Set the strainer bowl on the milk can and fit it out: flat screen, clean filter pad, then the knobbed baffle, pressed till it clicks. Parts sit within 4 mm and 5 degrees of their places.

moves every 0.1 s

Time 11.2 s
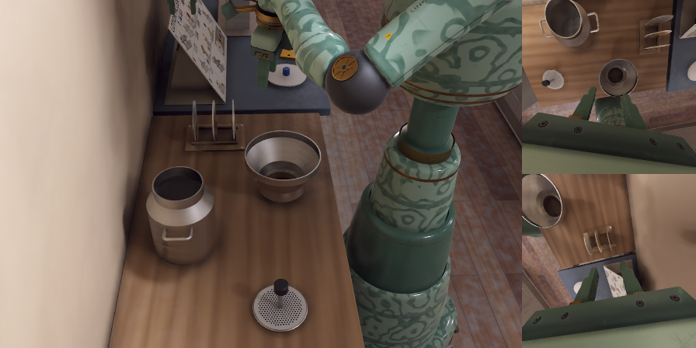C543 R456648550500600500400500498039e522580577 L505651481493599508531494595045e536606411

L516509483493497493500e486477488
L512507484494497495500e490483491
L507504489496498496500e494489495
L503502494e497494498
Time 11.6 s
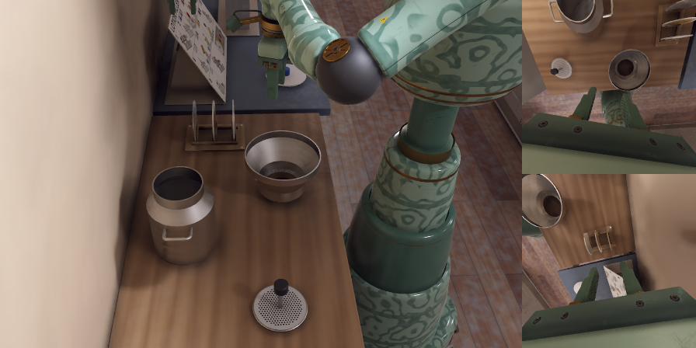C543 R456648550500600500400500498039e522580577 L509654475500600501527499596045e532599407

L502500498499500499500e499498500
hold
hold
hold
R500501500 L500501500
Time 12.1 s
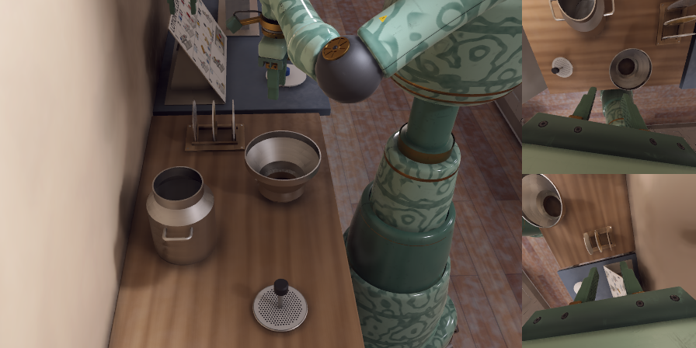C543 R456648550500600500400500498039e522579577 L509654475500600500527500596045e532599407

R500504500e499502501 L500505500e496499499
R501510500e499506502 L500510500e494501498
R501515500e499511503 L500514500e494507498
R500518500e498515502 L500518500e495512499
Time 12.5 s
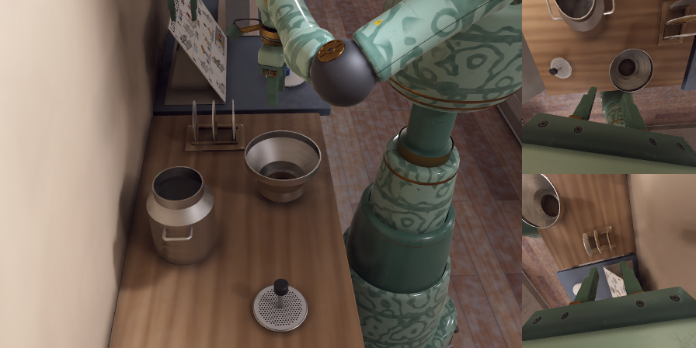C543 R456654550500600500400500498039e522582577 L509659475500600500527500596045e530600407

R500523500e498519501 L501523500e496516499
R500527500e498521500 L501527500e496518499
R500527500e499522500 L500527500e497519500
R500524500e499521501 L500525499e497519499
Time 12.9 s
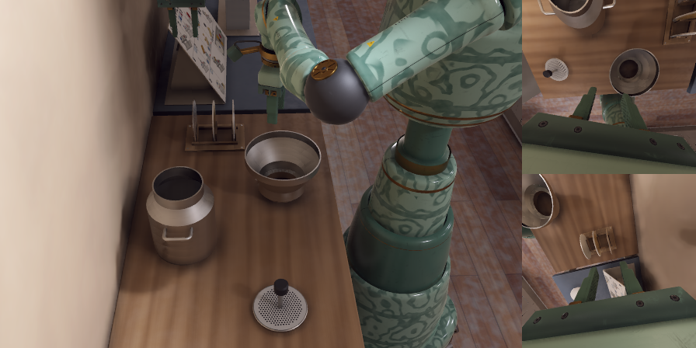C543 R456665550500600500400500498039e521591577 L509670475500600500527500596045e528607406

R500521500e499520502 L500521500e496518499
R501521500e499520503 L501521500e496518499
R501522500e499520503 L501521500e497518500
R500520500e499519502 L500521500e497518499
